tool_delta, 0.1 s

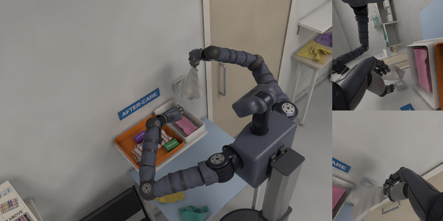R 19 1060 1376, -14 96 24, -50 -28 82, 0, tips 15 41 123, 21 56 126, 4 55 125, -13 50 122, -27 53 109. L -113 1206 1157, -7 50 86, -100 0 -7, 38, tips 14 -21 124, 21 -74 125, 4 -74 126, -12 -74 122, -27 -76 109. Base. Camera 1763, -9 71 70, 99 13 0

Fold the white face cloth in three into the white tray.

R500500500500500500501t501508497i499494498m500498499r500500500l500500500 L500500500500500500501t500500500i500500500m500500500r500500500l500500500 B500500500
